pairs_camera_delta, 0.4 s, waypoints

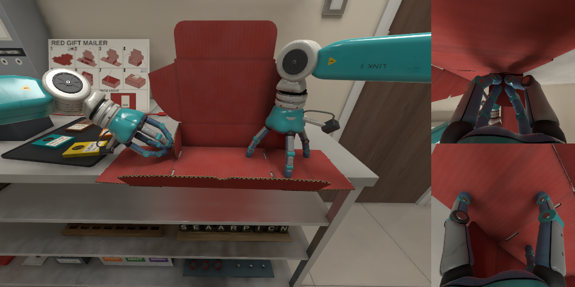R 159 26 425, 0 85 52, -100 0 1, 126, tips 0 -73 124, 72 0 123, 0 73 123, -73 0 124. L -125 7 416, 75 49 44, -57 14 81, 12, tips 0 12 123, 12 0 123, 0 -13 123, -14 0 124. Base. Head 0 32. Camera 1056, 0 -85 -52

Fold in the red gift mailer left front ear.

R: position x=+2 y=+12 z=+6 rotation rx=+0.1 ry=-0.5 rz=-0.3 grip=-9 thumb thumb_x=+0 thumb_y=+9 thumb_z=+3 index index_x=-7 index_y=+0 index_z=+3 middle middle_x=+0 middle_y=-9 middle_z=+3 ring ring_x=+1 ring_y=+0 ring_z=+0 | L: position x=-76 y=+20 z=-49 rotation rx=-0.4 ry=+6.2 rz=+8.9 grip=+1 index index_x=+0 index_y=+0 index_z=+0 middle middle_x=+0 middle_y=+0 middle_z=+0 ring ring_x=+1 ring_y=+0 ring_z=+0 | base forward=+0 left=+0 turn_left=+0.0
